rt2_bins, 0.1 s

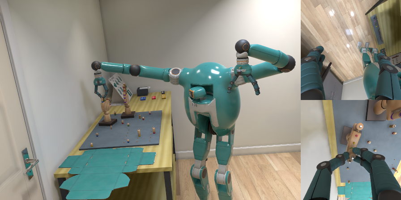R 353 -708 1090, -4 3 -100, -55 84 4, 6, tips 0 -11 145, 12 12 146, -12 12 146. L 368 348 1177, 0 0 -100, 0 -100 0, 126, tips 0 75 145, 12 -74 147, -12 -74 147. Base. Camera 1792 761 1560, -79 -56 -26, -55 82 -11

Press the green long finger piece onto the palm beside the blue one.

0 128 128 128 128 128 128 255 128 128 128 128 128 128 128 128 128 128 128 128 128 128 128 0 128 128 128 128 128 128 128 128 128 128 128 128
